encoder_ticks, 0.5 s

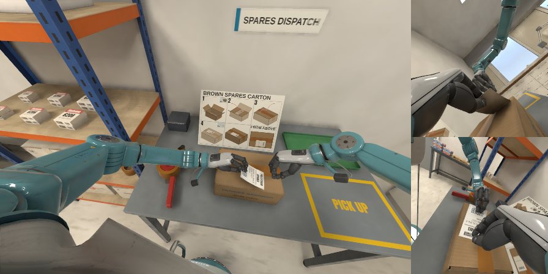R joints 76 35 -91 75 123 -55 -55, 474 -103 167, -22 13 -97, 16 98 10, 0, tips 15 41 123, 22 51 125, 5 49 124. L joints 54 34 -94 73 25 47 31, 459 12 158, 21 -84 -50, -13 48 -86, 0, tips 13 -41 123, 17 -50 125, 3 -53 124. Torso joints 381. Base. Head 22 46. Camera 120 30 658, 64 26 -72, 38 -93 0
2917,2448,1007,2905,3449,1424,1425,0,15,41,123,22,51,125,5,49,124,2666,2431,982,2880,2329,2584,2403,0,13,-41,123,17,-50,125,3,-53,124,381,0,0,2048,2300,2572

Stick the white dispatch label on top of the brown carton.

2871,2374,994,2868,3419,1485,1434,0,15,43,122,22,48,125,5,49,124,2643,2416,978,2824,2323,2626,2394,0,13,-57,117,20,-36,119,4,-50,123,381,0,0,2048,2298,2572
